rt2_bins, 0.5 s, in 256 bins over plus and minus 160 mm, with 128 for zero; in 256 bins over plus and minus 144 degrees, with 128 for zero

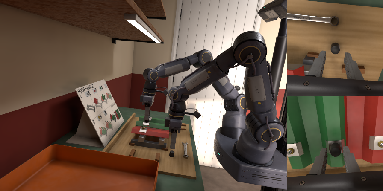R 553 2 121, 0 0 -100, 0 100 0, 31. L 406 189 70, 0 0 -100, 0 100 0, 36. Base. Camera 428 1059 439, 14 -97 -19, -98 -16 9

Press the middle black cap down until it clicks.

0 128 128 137 128 128 128 255 128 128 128 128 128 128 171 128 128 128
